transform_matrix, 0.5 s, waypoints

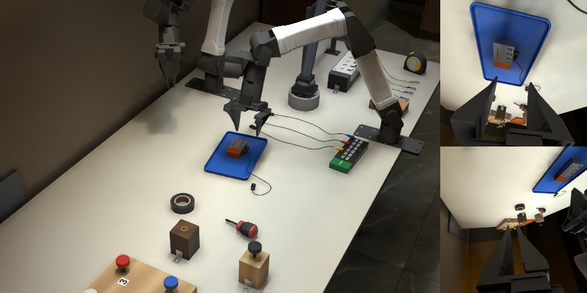R 368 -261 184, 62 40 -67, -55 83 -1, 14. L 340 -29 87, 37 1 -93, -14 99 -4, 57. Camera 1593 593 1030, -71 -40 -58, -49 87 0
right matrix: -0.560 -0.553 0.617 0.368 -0.376 0.833 0.405 -0.261 -0.738 -0.005 -0.675 0.184; gripper: 0.014
left matrix: -0.917 -0.136 0.375 0.340 -0.143 0.990 0.010 -0.029 -0.372 -0.045 -0.927 0.087; gripper: 0.057

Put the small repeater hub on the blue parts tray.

left matrix: -0.900 -0.136 0.413 0.317 -0.161 0.987 -0.028 -0.004 -0.404 -0.092 -0.910 0.122
